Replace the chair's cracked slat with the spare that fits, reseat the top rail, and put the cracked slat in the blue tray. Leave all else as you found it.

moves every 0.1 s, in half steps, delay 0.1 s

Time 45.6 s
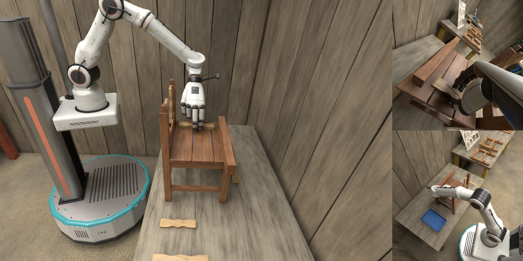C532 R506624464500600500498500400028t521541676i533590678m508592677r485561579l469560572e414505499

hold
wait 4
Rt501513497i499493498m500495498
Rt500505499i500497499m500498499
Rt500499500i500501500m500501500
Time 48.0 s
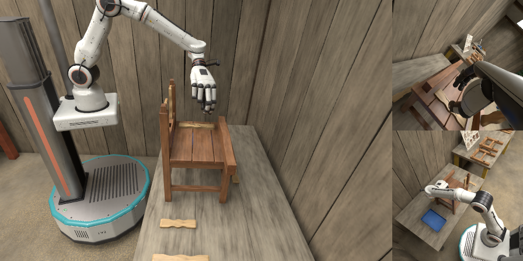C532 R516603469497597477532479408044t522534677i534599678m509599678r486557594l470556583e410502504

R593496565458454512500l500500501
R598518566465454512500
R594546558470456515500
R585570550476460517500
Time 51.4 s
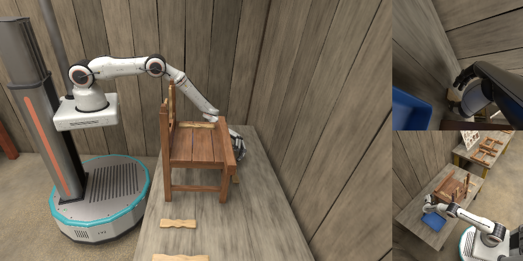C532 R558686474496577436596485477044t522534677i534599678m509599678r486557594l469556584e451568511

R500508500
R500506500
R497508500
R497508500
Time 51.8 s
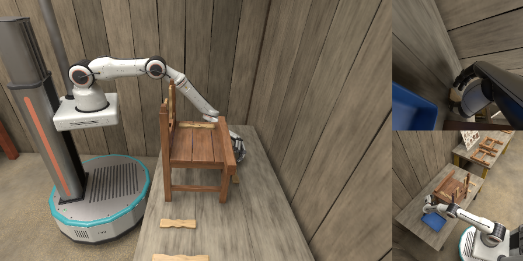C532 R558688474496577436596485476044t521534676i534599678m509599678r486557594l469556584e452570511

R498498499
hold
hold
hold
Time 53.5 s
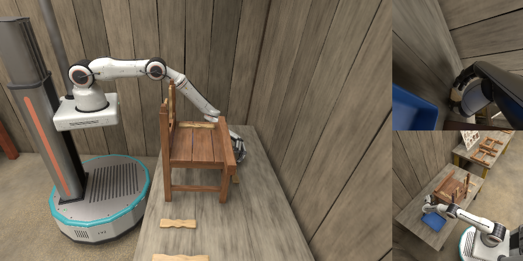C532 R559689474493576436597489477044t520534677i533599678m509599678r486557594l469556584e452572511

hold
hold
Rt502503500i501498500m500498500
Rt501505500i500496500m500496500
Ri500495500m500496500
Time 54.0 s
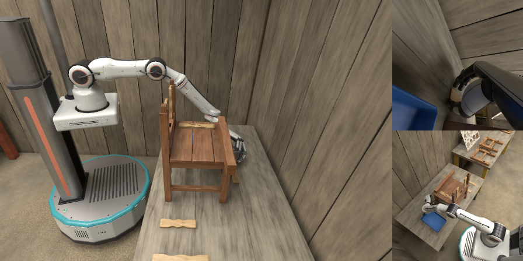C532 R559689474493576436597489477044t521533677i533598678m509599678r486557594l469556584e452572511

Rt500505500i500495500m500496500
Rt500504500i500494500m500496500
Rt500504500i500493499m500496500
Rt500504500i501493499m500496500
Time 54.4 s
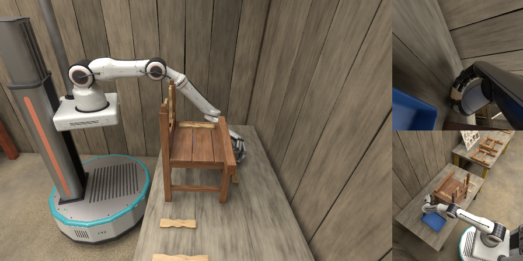C532 R559689474494576436597488477034t522540677i533596679m509593678r486557594l469556584e452572511

Rt500499500i501497499m500496500
Rm500496500
Rm500495500
Ri500498500
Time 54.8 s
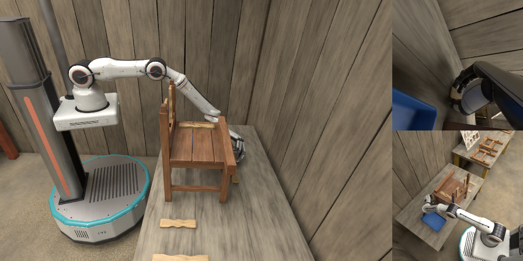C532 R559688474494576436596488477030t521540677i534595678m509588678r486557594l469556584e452572511

Ri500499500m500495500
Rm500495500
Rm500495500
Rm500495500
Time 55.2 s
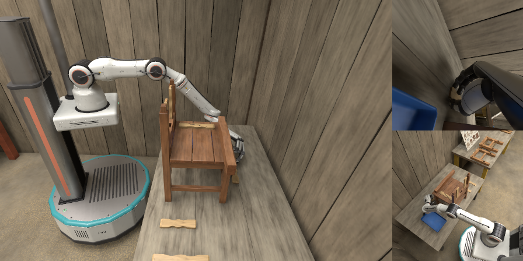C532 R559688474494576436597488477028t521540677i533595679m509582678r486557594l469556584e452572511

Rm500495500
Rm500495500
Rt500504499i500497499m500500499
Rt500509499i500494499m499499499r500500498l501500498
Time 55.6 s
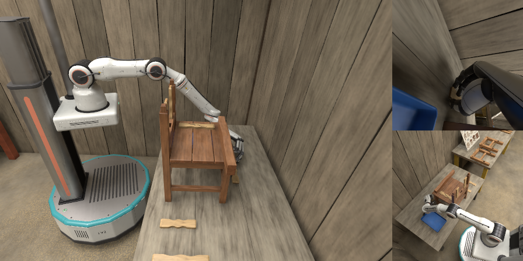C532 R559688474494576436597488477024t521540677i533595679m509575678r486557594l469556584e452572511

Rt501512497i500492498m499497498r500500496l501501496
Rt501511497i500491498r500500496
R496500499t501509498m500497499r500500496l501501496
R496494499r500500496l501501497
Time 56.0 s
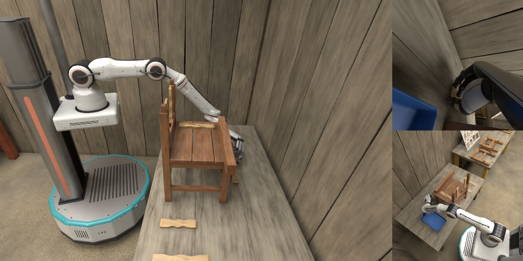C532 R559688474494576436596488477017t521545676i534595678m508573676r486557590l470557581e452572511

R496494499i499490498r500501496l501501497
Rt503505499r500501496l500501497
Rt502504499i499494499r500501496l500501497
Rt502503499r500501496l500501497
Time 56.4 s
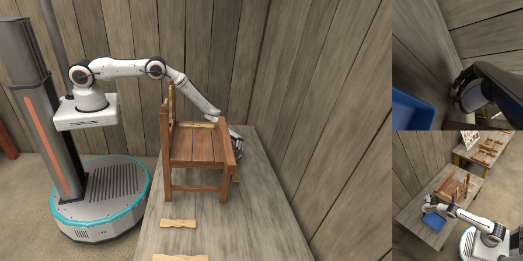C532 R559688474493577436597489477009t520550675i534589678m508571676r486558585l470558577e452571511

R497500500t502504499i499496499m500499500r500501496l500501497
R501500508r500501497
R505500518t502505499i499494499m500498500r499502498
R511500530503498500500l500500499
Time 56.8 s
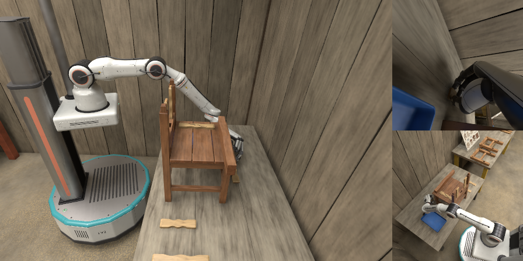C532 R559688475493577436597489476008t520551674i533590678m508571676r486559581l469559573e452571511

R515500538r499502499
R518500544503498500500t504507499i499494499m500499500
R518500547504496498500m500499500
R520498551506494499500t505507499i499493498m500498500
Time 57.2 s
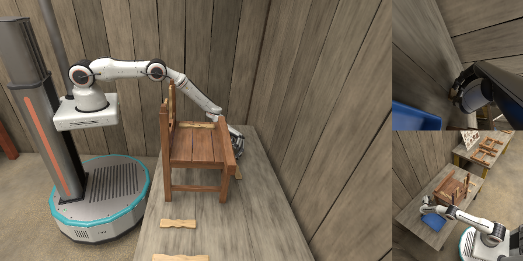C532 R562688482493577437597490477007t518551675i533589678m508569676r485561579l468560572e452575514

R520498551507494500500t505508499m500497500
R523498555508492499500t506508498i499492498
R524498556508490499500t506509498
R523498558508490499500t506510498m500497499
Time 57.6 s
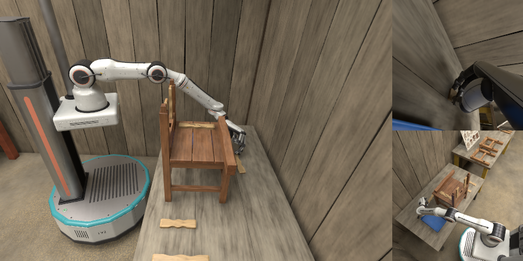C532 R567688494496580440598491481006t518551676i533588678m509568676r485561579l468560572e451579518

R519496557508490499500
R513496558508490499500
R510496558508492499500t505511497i499491498m499497499
R506496561508492499500
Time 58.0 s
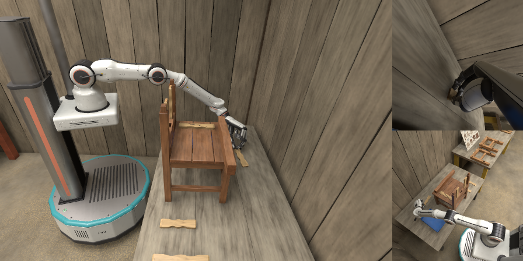C532 R571687506500583445599492488005t519551676i534588678m509567677r485561579l468560572e450582521

R504496561507490500500t505509498i499492498m500498499
R499494558506492499500t505506499i499494499m501500500
R496494558506492499500t504505499r500500501l501499501
R494494554506492499500r500500502l501499502
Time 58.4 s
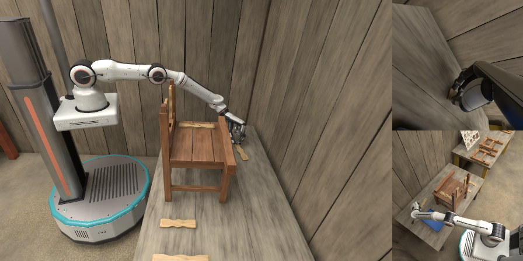C532 R572687520503586449600493494005t520550677i534587679m509567677r485561579l468560572e449582525

R495496545504494501500t502507498r500499502
R495498535504496501500r500499502l501499502
R497500525504496501500
R496500512r500500501
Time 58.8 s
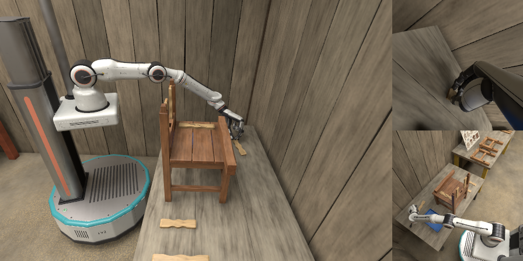C532 R572687530505587451600493498006t521550677i534587679m509567677r486560582l469558574e448582529

Rl501500501
hold
hold
R498496499t501503499i499497499
R498494499t501500500i500499500l500500499
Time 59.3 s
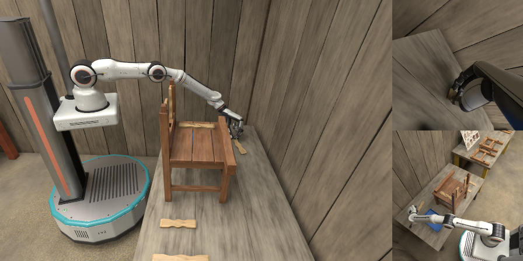C532 R571687532506588452600493499006t521550677i534587679m509567677r486560583l469558575e448581529

R500492500t500499500i500501500m500501500
R500486500t500499500i500502500m500502500
R500478497t500498500i500503500m500503500
R499472494503500500500t500494500i500505500m500512501r500499503l501498503
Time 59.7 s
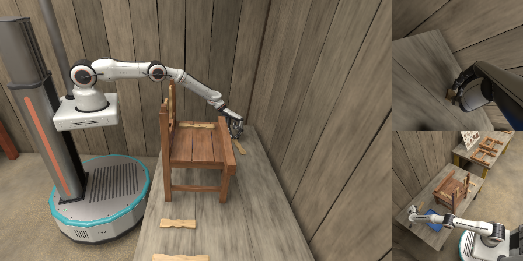C532 R571686532506588452600493499008t521549677i534588679m509568677r486560583l469558575e448580529

R499478487509498501500t500489500i500509499m500522501l501498505
R499484477515498503500t501486500i500512499m500517500
R499490470517496504500t501490500i500508499m500518500r500500503
R500494473518496503500t500496500i500502500l500500502
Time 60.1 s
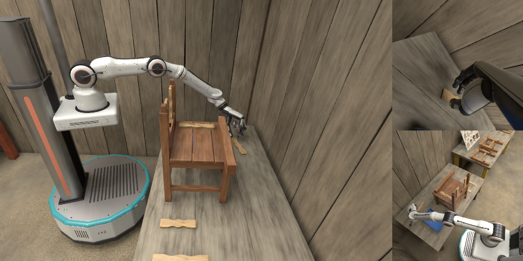C532 R572682530506590457600494500033t521538677i534598678m509587677r486559586l469556579e449572526

R500496473519496504500i500497500r500500503l501500502
R500498473519496504500t500501500r500500503l501500502
R501498471519496504500r500500503l501500503
R500498473519496504500r500500503
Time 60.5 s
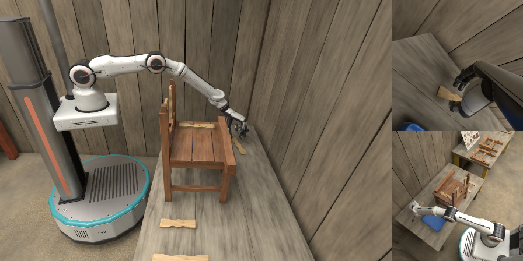C532 R572682525505595470600496503043t521534677i534599678m509598677r486559589l470556581e450566519

R500496473518496503500l500500502
R500498473518498503500r500499502
R501498474517498504500
R500498476517496504500r500499501
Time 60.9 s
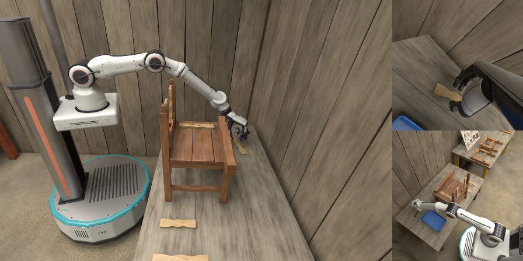C532 R572682520503598483600498505042t521535677i534598678m509598677r486558593l470555584e450563512

R500498473518496503500
R501498474516498501500
R500498478513498502500
R499498484512498501500
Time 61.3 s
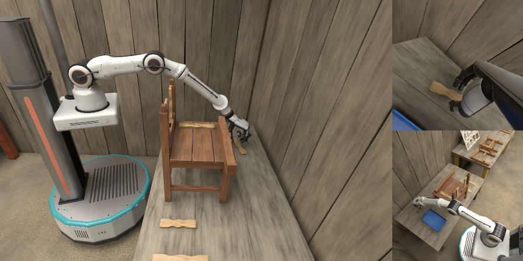C532 R572682515501600494600500508042t521535677i534598678m509598677r486557594l469556584e451563506

R500498490507498500500
hold
hold
hold
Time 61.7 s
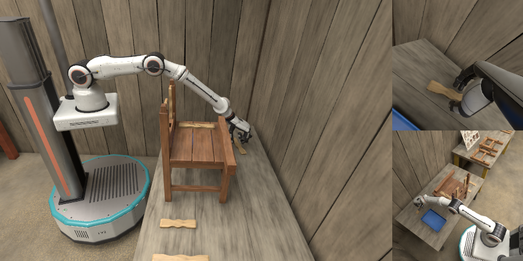C532 R573682514500600499600500509042t521535677i534598678m509598677r486557594l469556584e451564503

hold
R500500500503498500500
R502502501501494498500
R503504502500490500500
R505504503500490500500
